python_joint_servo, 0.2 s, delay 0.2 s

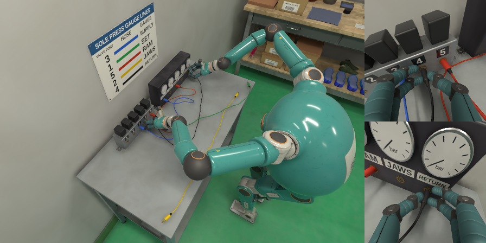R joints 130 61 -119 100 -152 34 -7, 714 -143 52, 81 21 -55, 41 -87 27, 11, tips 0 -12 146, 12 21 146, -12 11 144. L joints 115 87 -102 112 -150 41 -20, 667 311 53, 83 -2 -56, -21 -94 -27, 11, tips 0 12 146, 12 -22 147, -12 -10 145. Torso joints 378. Base. Camera 119 792 945, 36 -51 -78, -81 -58 1
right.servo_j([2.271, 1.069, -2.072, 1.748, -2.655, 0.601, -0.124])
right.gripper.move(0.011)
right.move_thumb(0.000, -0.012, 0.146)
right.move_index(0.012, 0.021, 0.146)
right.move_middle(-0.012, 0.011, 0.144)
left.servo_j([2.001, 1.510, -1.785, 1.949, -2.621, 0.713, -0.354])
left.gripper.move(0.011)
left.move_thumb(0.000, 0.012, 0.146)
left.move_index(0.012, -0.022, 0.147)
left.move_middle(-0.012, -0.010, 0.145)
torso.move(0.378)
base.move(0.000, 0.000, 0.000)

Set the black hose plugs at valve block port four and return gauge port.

right.servo_j([2.284, 1.063, -2.087, 1.756, -2.646, 0.613, -0.148])
right.gripper.move(0.014)
right.move_thumb(0.000, -0.014, 0.146)
right.move_index(0.012, 0.023, 0.146)
right.move_middle(-0.012, 0.013, 0.144)
left.servo_j([1.999, 1.512, -1.786, 1.960, -2.639, 0.726, -0.364])
left.gripper.move(0.013)
left.move_thumb(0.000, 0.013, 0.145)
left.move_index(0.012, -0.023, 0.147)
left.move_middle(-0.012, -0.011, 0.144)
